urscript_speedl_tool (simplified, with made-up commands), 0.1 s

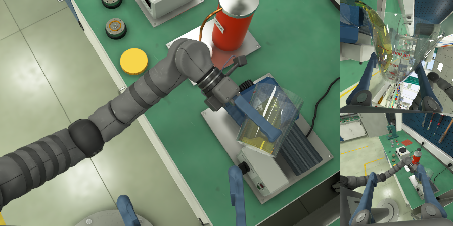R 12 458 44, -18 52 84, 97 -7 24, 124. L 216 843 223, 70 30 -65, 16 -95 -27, 112. Camera 1069, 0 95 31, 100 0 0

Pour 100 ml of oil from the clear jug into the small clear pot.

right: speedl(in_tool([0.000, 0.000, 0.000, 0.00, 0.00, 0.00]), a=5)
right: rq_move(0)
left: speedl(in_tool([0.009, 0.007, -0.004, -0.05, -0.02, -0.08]), a=5)
left: rq_move(39)
